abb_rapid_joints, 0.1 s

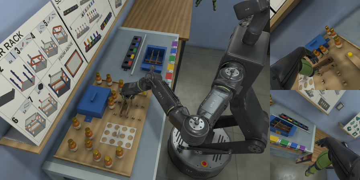R joints 48 100 -2 124 103 -92 33, 313 -372 1168, 0 0 -100, 100 0 0, 96, tips 15 -12 123, 21 106 124, 4 106 125, -13 107 122, -28 104 102. L joints 85 83 -86 121 53 -65 62, 464 379 954, 10 1 -100, -96 -25 -10, 14, tips 15 -33 124, 24 -61 125, 7 -61 125, -10 -40 66, -21 -39 60. Torso joints 389. Base. Camera 112 956 1778, 32 -58 -75, -88 -48 0
T_ROB_R: MoveAbsJ [47.9,99.6,-1.8,124.2,103.0,-92.2,33.5], vmax, fine, tool0;
T_ROB_R: g_MoveTo 96.0;
T_ROB_R: Set_thumb [14.9,-12.0,123.1];
T_ROB_R: Set_index [21.1,105.6,124.2];
T_ROB_R: Set_middle [4.0,106.3,125.3];
T_ROB_R: Set_ring [-12.5,106.7,121.6];
T_ROB_R: Set_little [-28.1,104.3,102.2];
T_ROB_L: MoveAbsJ [84.8,82.8,-86.3,121.2,52.6,-64.7,61.7], vmax, fine, tool0;
T_ROB_L: g_MoveTo 13.5;
T_ROB_L: Set_thumb [15.4,-32.7,124.2];
T_ROB_L: Set_index [24.0,-61.3,125.1];
T_ROB_L: Set_middle [6.6,-61.1,125.1];
T_ROB_L: Set_ring [-10.0,-40.2,66.0];
T_ROB_L: Set_little [-21.0,-39.2,59.8];
Set_torso [389.1];
Set_base [0.0,0.0,0.0];

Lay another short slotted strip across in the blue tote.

T_ROB_L: MoveAbsJ [83.4,82.5,-87.0,121.5,50.4,-64.1,63.8], vmax, fine, tool0;
T_ROB_L: Set_thumb [15.4,-32.5,124.2];
T_ROB_L: Set_index [24.0,-60.8,124.9];
T_ROB_L: Set_middle [6.5,-61.2,125.1];
T_ROB_L: Set_ring [-10.1,-39.9,65.6];
T_ROB_L: Set_little [-21.0,-39.2,59.4];
Set_base [0.0,0.1,0.0];
